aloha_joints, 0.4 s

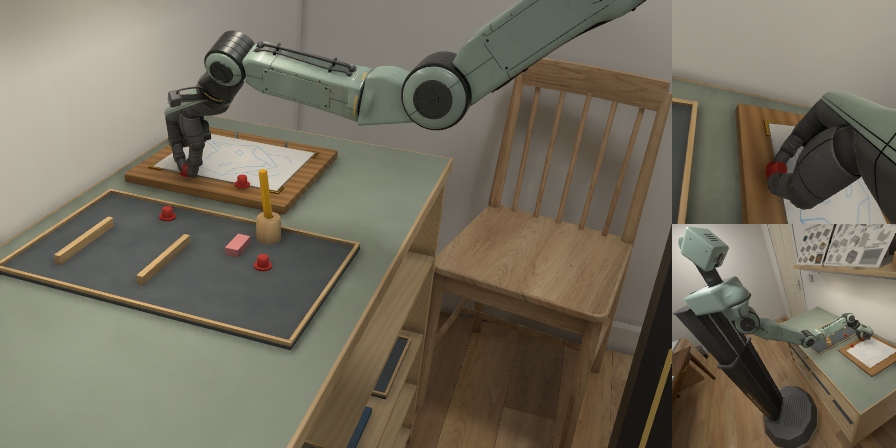R joints -35 39 57 -22 -65 38, 718 380 41, 2 1 -100, 100 2 2, 4, tips 19 38 148, 23 68 149, 8 54 76, -14 52 67. Torso joints 625. Camera -499 964 616, 70 -54 -46, -59 -81 6
[-0.609, 0.679, 0.996, -0.382, -1.132, 0.663, 0.04, 0.019, 0.038, 0.148, 0.023, 0.068, 0.149, 0.008, 0.054, 0.076, -0.014, 0.052, 0.067, 0.625]

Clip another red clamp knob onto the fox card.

[-0.612, 0.671, 1.044, -0.371, -1.182, 0.641, 0.00, 0.023, 0.061, 0.140, 0.025, 0.049, 0.142, 0.008, 0.054, 0.076, -0.014, 0.052, 0.067, 0.624]
